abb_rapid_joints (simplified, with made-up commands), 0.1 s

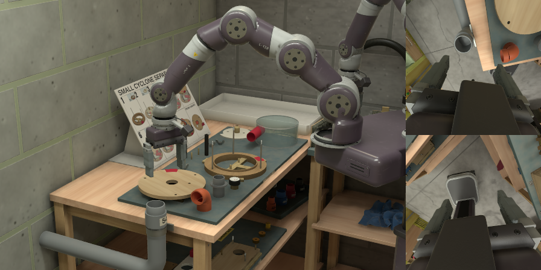R joints 1 14 22 119 0 25 -1, 364 -193 216, 0 0 -100, 0 -100 0, 94. L joints 43 45 7 88 0 40 -43, 396 503 180, 0 0 -100, 0 -100 0, 94. Torso joints 803. Base. Camera -1023 1398 876, 76 -55 -34, -59 -81 0
T_ROB_R: MoveAbsJ [0.8,13.6,21.9,119.3,-0.1,25.3,-0.7], v10, fine, tool0;
T_ROB_R: g_MoveTo 94.0;
T_ROB_L: MoveAbsJ [43.0,45.3,6.9,87.5,0.0,40.3,-43.0], v10, fine, tool0;
T_ROB_L: g_MoveTo 94.0;
Set_torso [802.6];
Set_base [0.0,0.0,0.0];

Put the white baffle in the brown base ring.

T_ROB_R: MoveAbsJ [0.7,13.6,21.9,119.2,-0.2,25.4,-0.5], v400, fine, tool0;
T_ROB_L: MoveAbsJ [43.0,45.4,6.9,87.4,0.0,40.5,-43.0], v150, fine, tool0;
Set_base [50.8,-9.5,6.3];
